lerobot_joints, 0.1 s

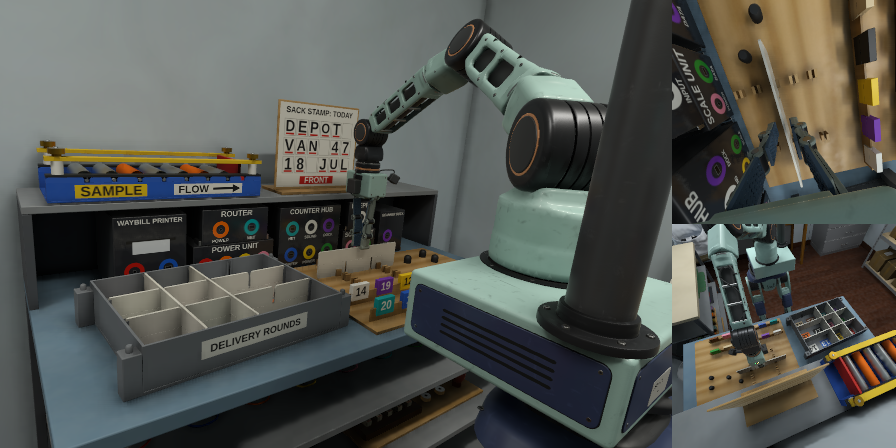R joints 37 61 29 69 -31 58 -94, 610 -232 877, 0 -1 -100, -100 2 0, 23. Torso joints 392. Base. Camera -196 522 1171, 75 -62 -23, -62 -78 9
{"j1.pos": 37.3, "j2.pos": 60.7, "j3.pos": 29.2, "j4.pos": 68.5, "j5.pos": -30.6, "j6.pos": 58.3, "j7.pos": -93.5, "grip.pos": 17, "t1.pos": 391.6, "forward.pos": 0.0, "left.pos": 0.0, "turn_left.pos": 0.0}

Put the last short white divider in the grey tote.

{"j1.pos": 37.1, "j2.pos": 62.1, "j3.pos": 28.7, "j4.pos": 68.4, "j5.pos": -31.0, "j6.pos": 56.9, "j7.pos": -93.3, "grip.pos": 14, "t1.pos": 391.6, "forward.pos": -0.1, "left.pos": 0.0, "turn_left.pos": 0.0}
